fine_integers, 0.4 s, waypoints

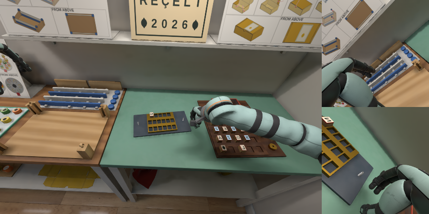R 550 -223 55, 1 0 -100, 100 -2 1, 30, tips 13 18 105, 20 60 105, 5 60 105. L 523 303 328, 0 0 -100, -100 0 0, 81, tips 13 10 103, 18 -89 104, 3 -90 105. Base. Camera 207 -12 509, 70 -11 -70, -13 -99 3
54973,-22343,5514,22450,21906,72,2962,1258,1801,10475,1999,6013,10550,547,6034,10544,52318,30321,32828,-22230,22184,72,8060,1271,1031,10332,1783,-8903,10426,342,-8952,10525,0,0,0

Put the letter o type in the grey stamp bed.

48034,-36636,5316,23140,21302,34,2965,1255,1809,10476,1998,5982,10552,544,5999,10538,52305,30293,32840,-22229,22176,83,8060,1270,1031,10332,1783,-8903,10426,342,-8952,10525,-1,-3,-1
